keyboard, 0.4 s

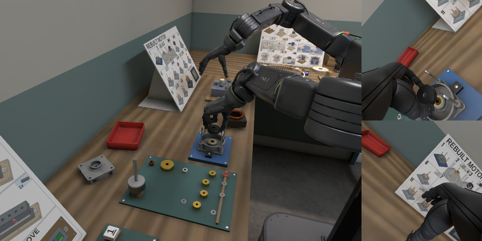R 135 321 897, 0 100 0, -96 0 28, 81, tips 13 -10 103, 18 89 104, 3 90 105, -11 90 102, -24 88 86. L 111 397 629, 0 100 0, 94 0 -35, 21, tips 12 -16 104, 12 -62 105, 5 -38 53, -9 -36 47, -18 -35 42. Base. Camera 482, 1 51 86, 100 -2 0

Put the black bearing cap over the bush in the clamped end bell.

L> f18 s1 x15
